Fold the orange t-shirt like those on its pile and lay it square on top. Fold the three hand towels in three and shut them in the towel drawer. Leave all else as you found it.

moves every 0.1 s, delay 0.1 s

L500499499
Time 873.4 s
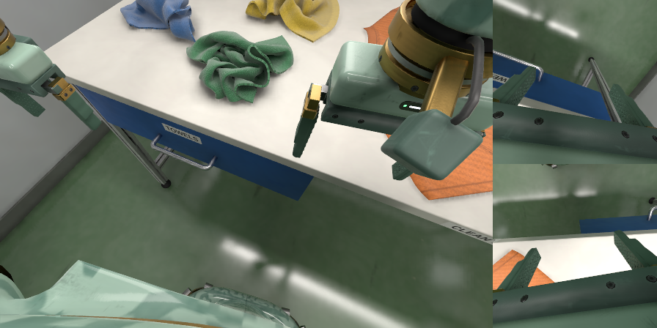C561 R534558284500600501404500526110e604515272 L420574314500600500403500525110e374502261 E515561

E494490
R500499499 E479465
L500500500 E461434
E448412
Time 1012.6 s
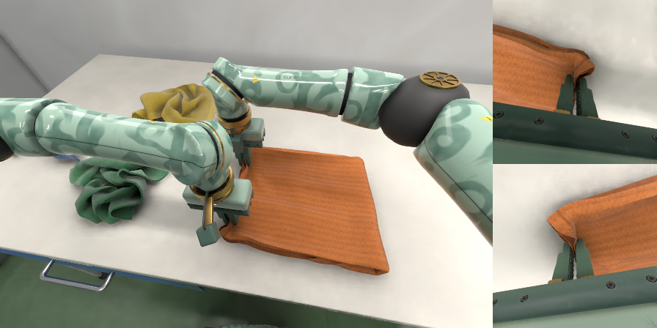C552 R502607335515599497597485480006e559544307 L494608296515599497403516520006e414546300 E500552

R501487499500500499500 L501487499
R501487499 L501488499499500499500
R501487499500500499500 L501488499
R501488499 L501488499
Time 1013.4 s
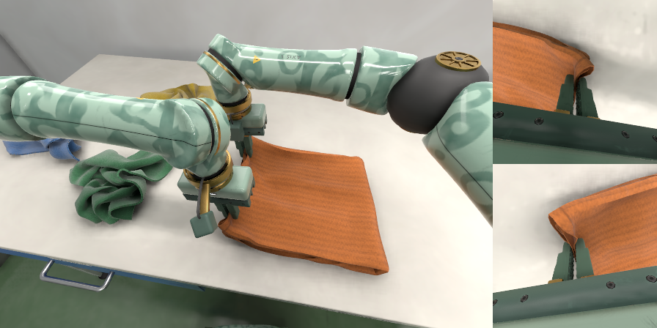C552 R503599335517599497596483480006e559539307 L495600296517599496403517520006e414541301 E500552

hold
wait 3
R503490499 L502490499
R506481498 L505481498
R507477498 L507477497
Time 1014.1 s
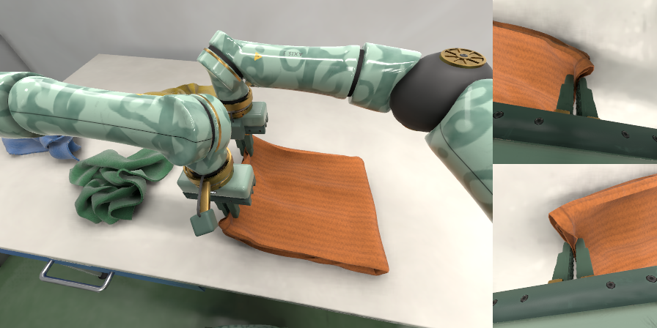C552 R504595335517599497596483480006e561537307 L496596295517599497403517520006e415538301 E500552

R507478498 L507478497e506488502
R507477499 L507479498e506488502
R507477498 L507478498
R507477498 L507477497
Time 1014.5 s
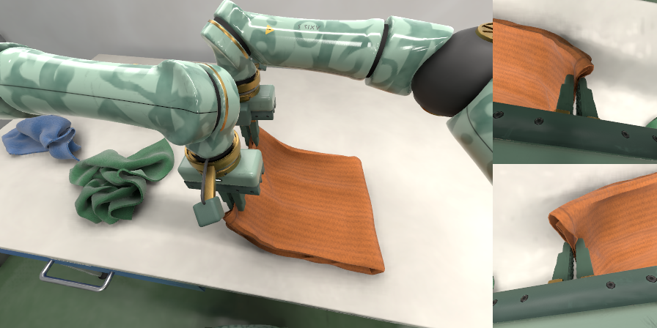C552 R507585334517599497596483480006e564530306 L499587295517599497403517520006e418532302 E500552

R508478498 L507477497
R510479497500500500500 L509479497500500501500
R512478497500500501500 L512479497
R514478497500500502500 L514479496500500502500
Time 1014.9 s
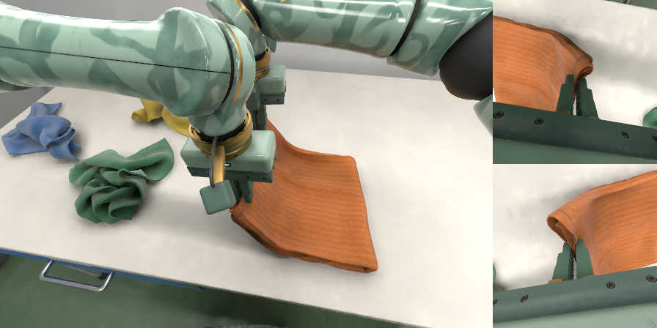C552 R511576333516599497597484480006e568524305 L503577294516599497403516520006e422523302 E500552

R514478497500500502500 L514479496500500503500
R514479497501500502500 L514479496
R514479496501500502500 L514479496501500502500
R514478496500500502500 L513479496501500502500e518483497
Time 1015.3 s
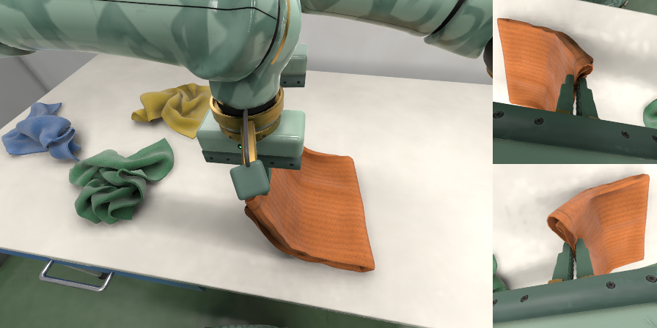C552 R517567332512599498597488480006e576520303 L509568293512599497403513520006e430514301 E500552

R514478497500500502500 L513478496501500502500e518485497
R513478497500500502500e509494497 L513479496500500502500e518484495
R513480497500500502500e513491494 L513480496500501502500
R508487497e508491495 L508487497
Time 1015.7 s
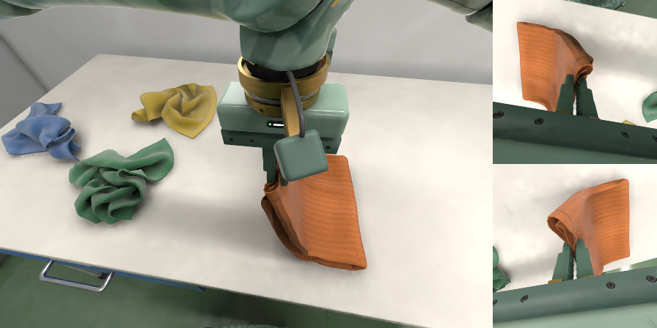C552 R523559331509600498598491480006e582516301 L515560291509600498403509520006e438508299 E500552

Re503497498 L503496498500500501500
hold
R500500500 L499500500
hold
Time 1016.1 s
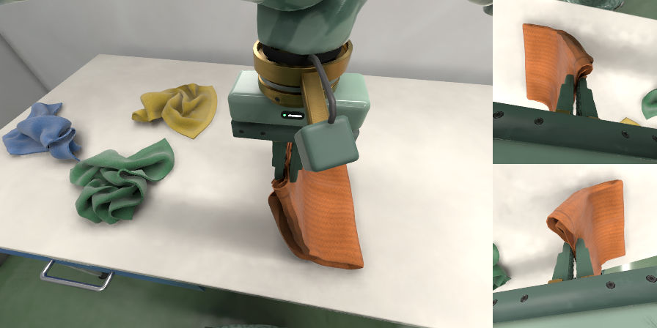C552 R523558331509600498598491480006e583515301 L515559291508600498402509520006e439507299 E500552

hold
hold
R500499500
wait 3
R500498499501500500500 L500499499
R500494499 L500495498e500489495
R500488499e499485495 L500489498e499479491
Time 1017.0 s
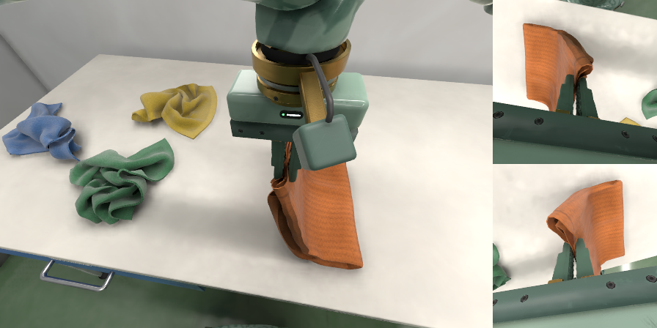C552 R524557331509600498598491480006e583514300 L515559291508600498402509520006e439505298 E500552

R500483498e498478492 L500483498501500500500e499473488
R499478497e497474491 L500479498e499471487
R500475499e496473491 L500476498e499470487
R500472500501500500500e496470490 L500473499e499469487
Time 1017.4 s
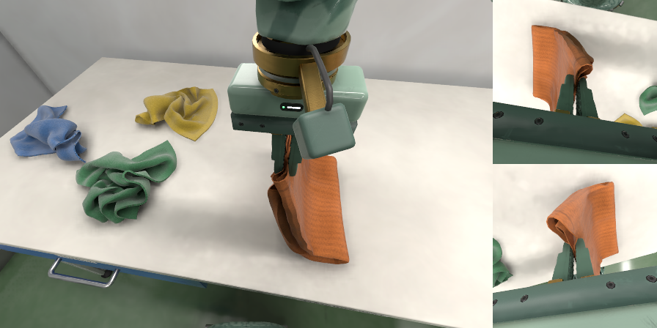C552 R523556333509600498598491480006e581510300 L515557294508600499402508520006e438499296 E500552

R500474499e496471490 L500474498e500471488
R499479499e496476492 L500479498e500476491
R500479500e496476493 L500479499e500477491
R500479500e496477493 L500479500e500477492
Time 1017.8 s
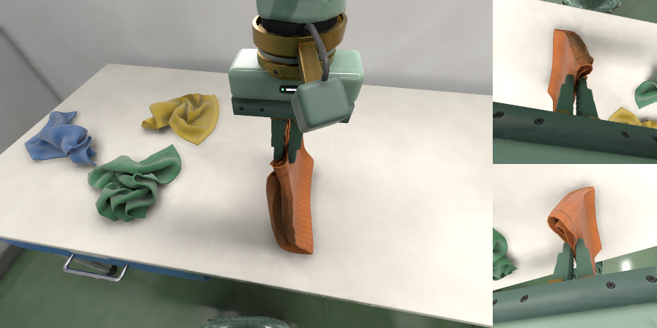C552 R523555338509600499598491480006e579509301 L515557299509600499403509521006e438498296 E500552

R500478499e496476493 L500478499e500477492
R500478499e496476493 L500478499e500477492
R500478500e496477493 L500479499e500478493
R500480500e496479494 L500480500e501479494
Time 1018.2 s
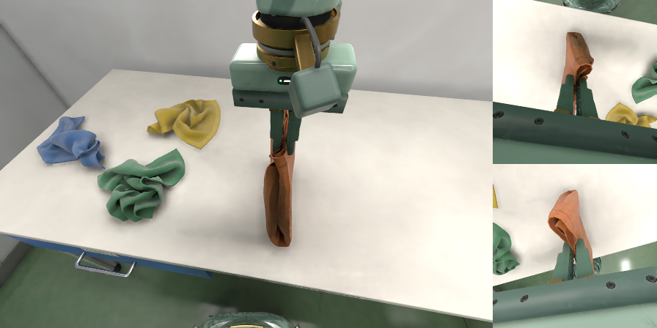C552 R523555342509600499598491480006e578508302 L515557303509600499403509521006e439497297 E500552

R500479500e496478494 L500479500e501478493
R500480500e496479494 L500480499e501480494
R500480500e496479495 L500481499e500480495
R500479500e496478495 L500479499e501479495
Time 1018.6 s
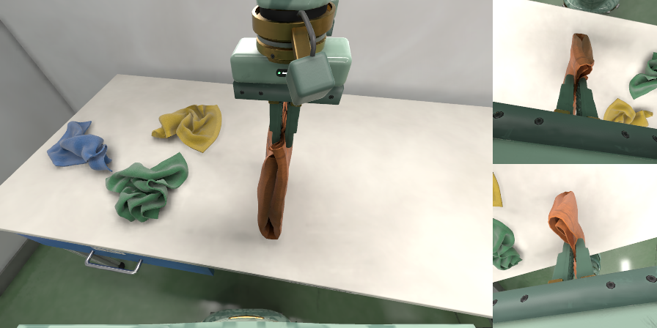C552 R523555345509600499598491480006e576507303 L515557306509600499403509521006e439497298 E500552

R500477500e496476494 L500477500e501477494
R500479499e496477495 L500479499e501478494
R500480500e496478495 L500480499e501479495
R500481500e496478496 L500480500499500500500e501480496
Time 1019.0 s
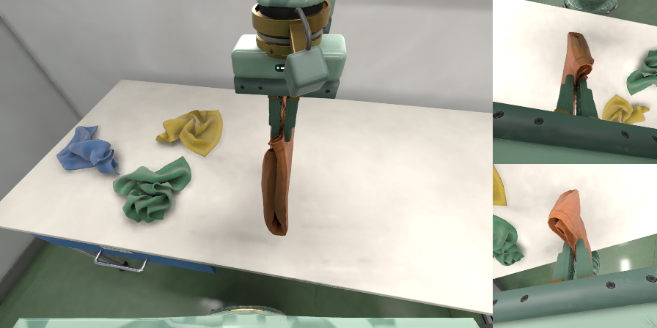C552 R523556348509600499598491480006e574507303 L515557309508600499403508521006e439497298 E500552

R500480500500501500500e496478496 L500480500e501479496
R500481500e496478496 L500481499e500479496
R500486500500500500500e497482497 L500485499e500483497
R500491500e498488498 L500491500e500489499
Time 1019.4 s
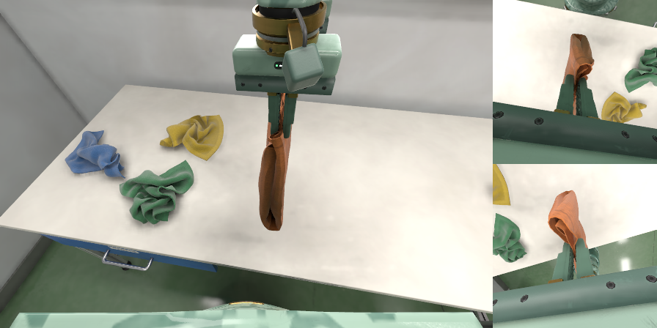C552 R523557351509600499597491479006e573507304 L515559312508600498403509521006e440498299 E500552

Re499494499
hold
hold
R500498500
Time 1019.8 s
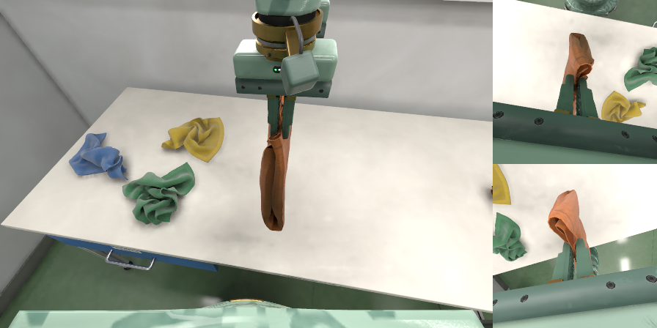C552 R523559352509600498598491480006e573508305 L515560313508600498403509521006e440499300 E500552

hold
hold
hold
hold
